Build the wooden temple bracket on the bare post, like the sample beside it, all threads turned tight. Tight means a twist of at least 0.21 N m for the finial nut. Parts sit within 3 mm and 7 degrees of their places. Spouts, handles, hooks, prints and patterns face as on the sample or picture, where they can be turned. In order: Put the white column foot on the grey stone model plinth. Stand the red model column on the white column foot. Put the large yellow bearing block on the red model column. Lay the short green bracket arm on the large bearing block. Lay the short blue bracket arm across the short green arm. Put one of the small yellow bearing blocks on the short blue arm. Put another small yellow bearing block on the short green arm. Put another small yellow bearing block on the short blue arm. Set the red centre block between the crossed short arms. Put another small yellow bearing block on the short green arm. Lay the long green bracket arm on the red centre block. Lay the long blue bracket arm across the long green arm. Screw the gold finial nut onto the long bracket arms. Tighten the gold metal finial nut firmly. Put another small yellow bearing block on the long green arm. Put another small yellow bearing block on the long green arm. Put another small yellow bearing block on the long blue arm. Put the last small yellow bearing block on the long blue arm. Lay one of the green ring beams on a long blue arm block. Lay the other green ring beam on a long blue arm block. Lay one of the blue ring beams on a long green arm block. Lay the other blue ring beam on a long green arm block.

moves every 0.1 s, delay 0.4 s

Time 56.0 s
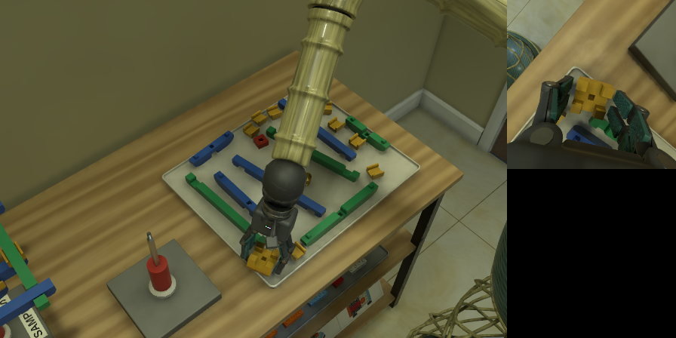C551 R509777416485598486409492541070e558642508

hold
hold
hold
R499490499e503496502
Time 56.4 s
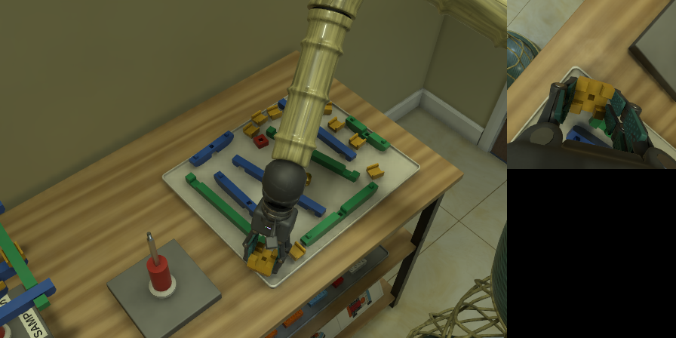C551 R509777417485598486409492541055e558643508

R497479499e505488501
R490467497501502499500e505480498
R481459494502505498500e502478493
R472457490502507498500e498478487
R467459489502508497500e495480483
R465460488502509497500e493484481
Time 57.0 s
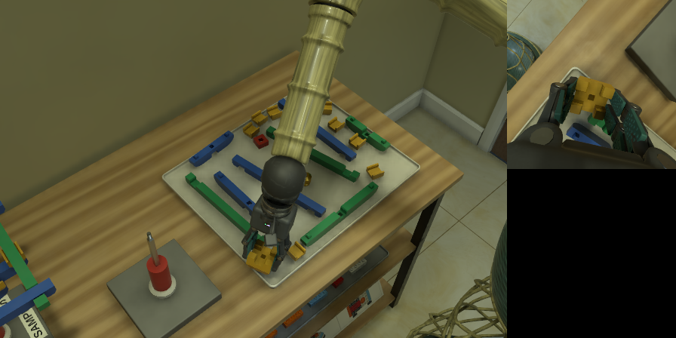C551 R508772416485598486409492541055e559640509

R464459489502509497500e493486481
R465459489502508497500e492487480
R465459489502508497500e491488478
R464460488502509498500e491488477
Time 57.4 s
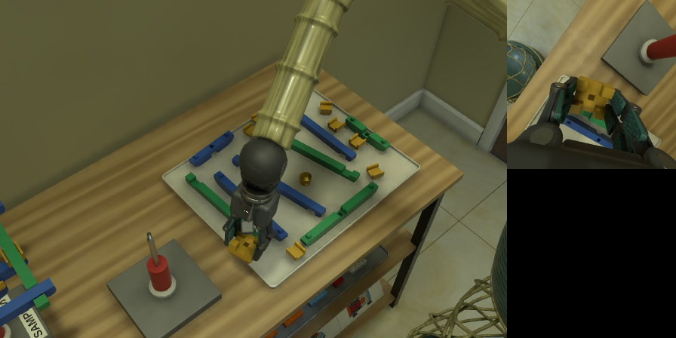C551 R497755413488599490413494549055e558631504

R464460488502509498500e490490475
R465460489502508497500e490491474
R465461489501508497500e489493473
R467464489501508497500e489495473
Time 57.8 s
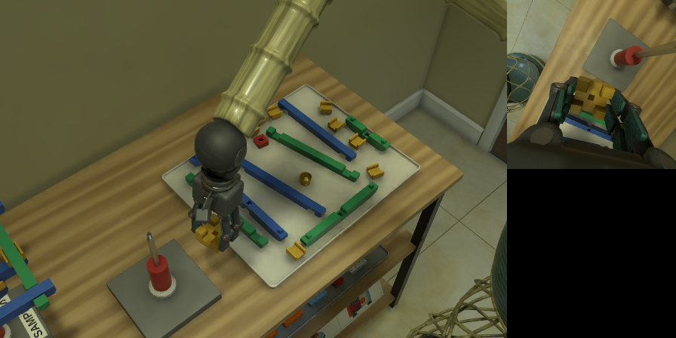C551 R482737408492600495420497560055e555625495

R470469490501508497500e490496473
R476478492501506498500e491499477
R481487494501504499500e492502482
R489501497501503500500
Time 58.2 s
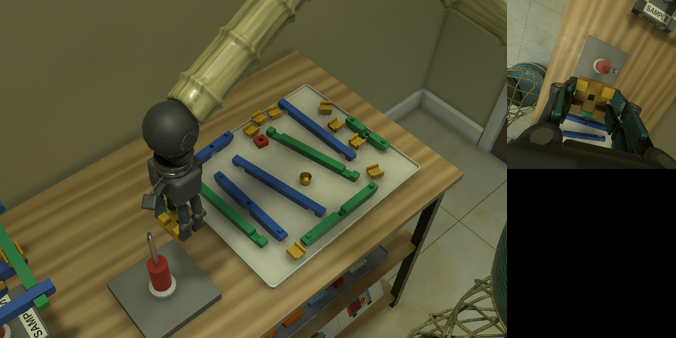C551 R468722404496600498427499568055e550622484

R495512499
R499515500
R500511499
R500506499
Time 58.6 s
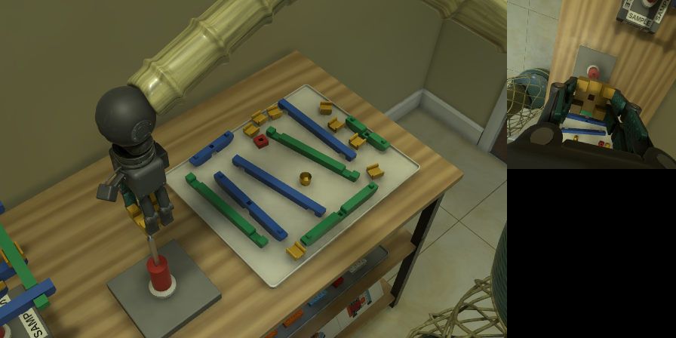C551 R455710400500600499435501576055e546622474

R500503499
R500501500
hold
R501500500
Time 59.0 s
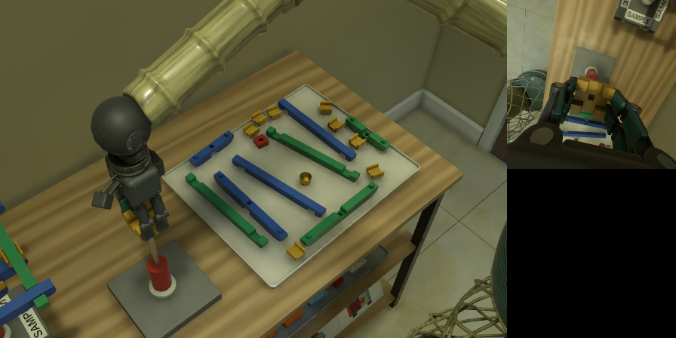C551 R454715399500600500436500577055e545624472

hold
hold
hold
hold
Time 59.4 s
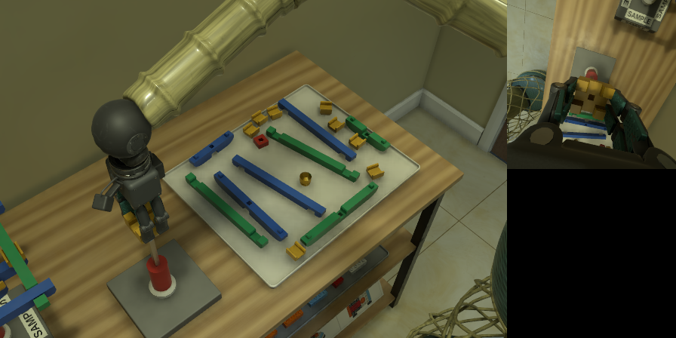C551 R454716399500600500436500577055e544624472

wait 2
R500501500
R500502501
R500504501500501500500
R499504501
R499504501
R500504500
R501504500
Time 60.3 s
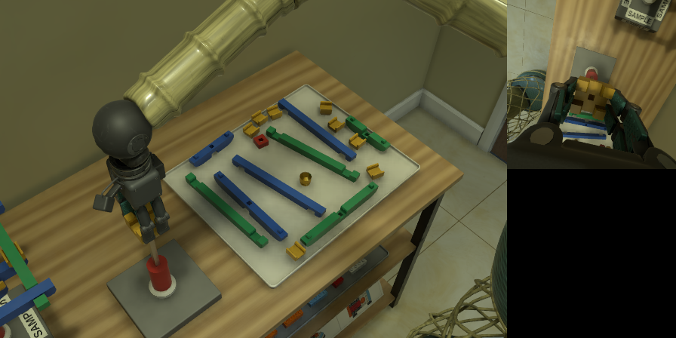C551 R454716400500600500436500577055e544624472

R500504500e499506503
R500503500e499506503
Re499503501
hold
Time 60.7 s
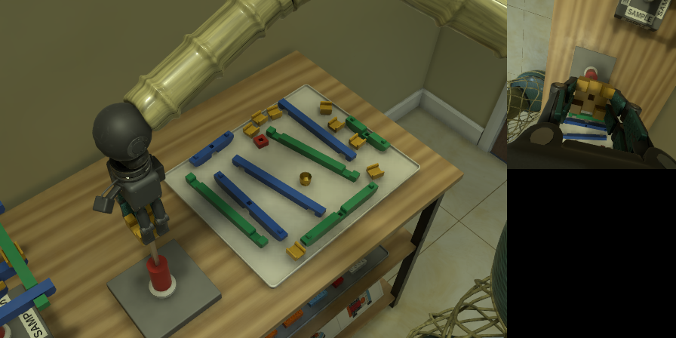C551 R454718400500600500437500577055e544625472

hold
hold
R500505500
R500510500
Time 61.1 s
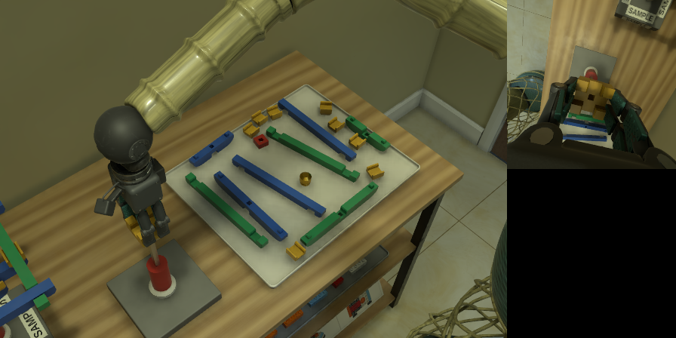C551 R454720400500600500437500577055e544627473

R500514499
R500515499
R500521500
R500527501
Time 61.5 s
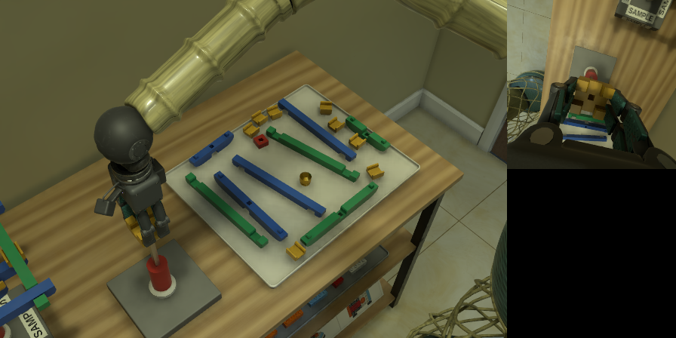C551 R454720400500600500437500577055e544627473

R500530501e494518500
R500531501
R500528501
R500522501
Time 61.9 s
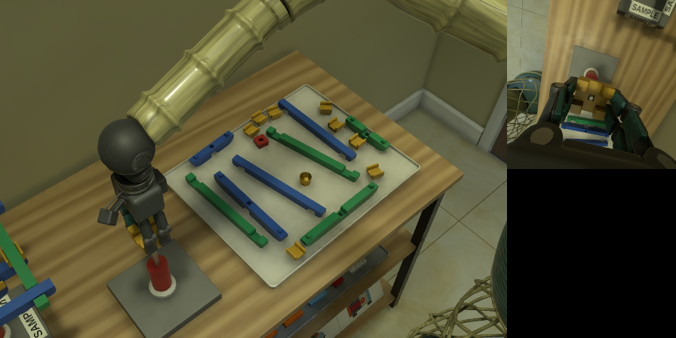C551 R454728400500600500437500577055e542630472

R500516501
R500511501
R500509501
R500508501
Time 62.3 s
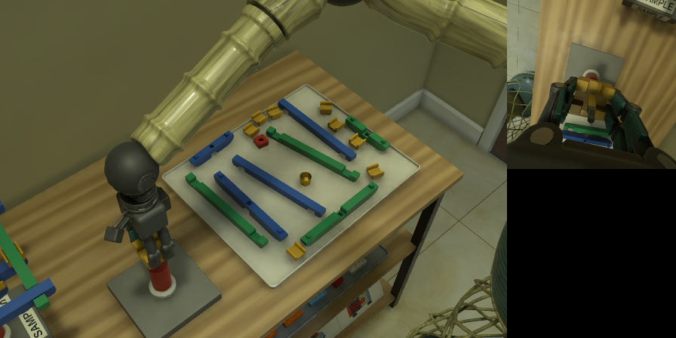C551 R454741400500600499437500577055e540637472

R500505501
hold
hold
R500502501
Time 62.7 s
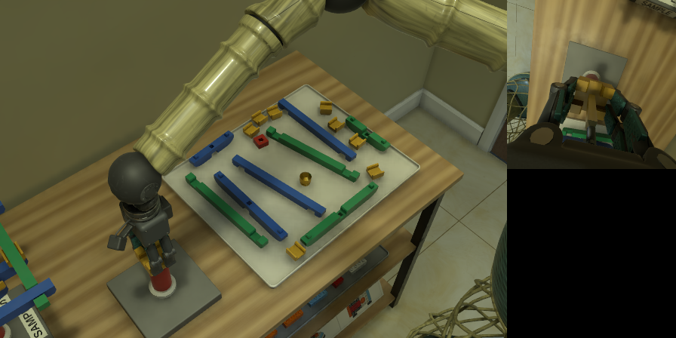C551 R454746400500600499437500577055e539640471

R500501501500500500510
R500501501500500500508
hold
hold
hold
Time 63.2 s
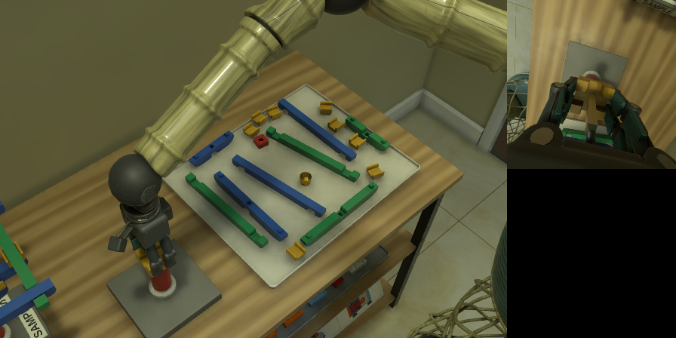C551 R454747400500600499437500577055e539640471

hold
hold
R501489500e502497504
R502479501
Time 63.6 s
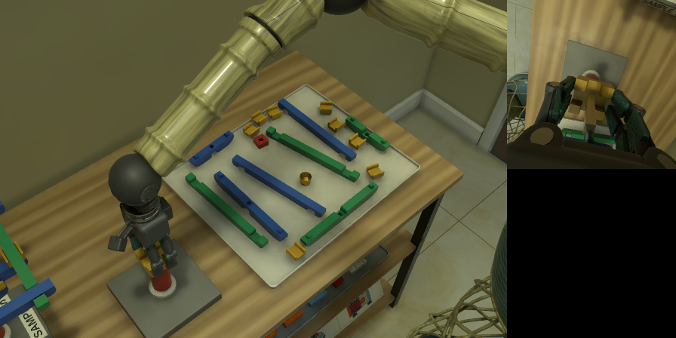C551 R454747400500600499437500577064e539640471

R507475506500498500500
R514477511500495500500
R524488519500491500500e515487528
R533500526500488499500
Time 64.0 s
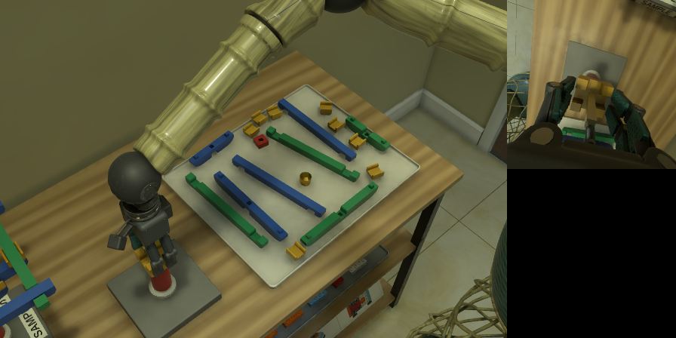C551 R454746400500600499437500577064e539640471

R539507531500487499500
R541509533500486500500e524494542
R543511533500485499500e525499543
R543511535500485499500e526498540
